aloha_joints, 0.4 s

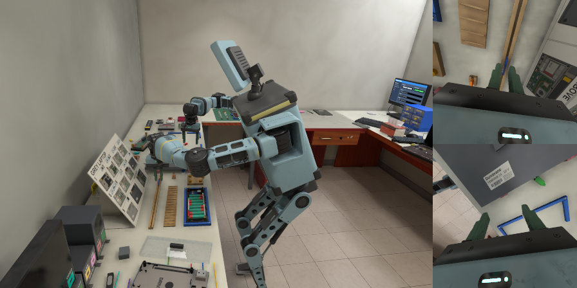R joints 102 67 -79 124 84 -91 -18, 412 -307 907, 0 1 -100, 96 -27 0, 71. L joints 99 6 -77 64 69 -92 -34, 577 18 839, 0 1 -100, 100 0 0, 16. Torso joints 411. Base. Camera 418 1198 1530, -10 -92 -39, -99 10 4
[1.720, 0.097, -1.352, 1.116, 1.210, -1.610, -0.589, 0.15, 1.785, 1.171, -1.383, 2.160, 1.474, -1.587, -0.316, 0.64, 0.411, 0.000, 0.000, 0.000]

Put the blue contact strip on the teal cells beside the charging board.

[1.712, 0.097, -1.355, 1.111, 1.202, -1.600, -0.593, 0.15, 1.785, 1.170, -1.383, 2.160, 1.474, -1.587, -0.316, 0.64, 0.412, 0.000, 0.000, 0.000]
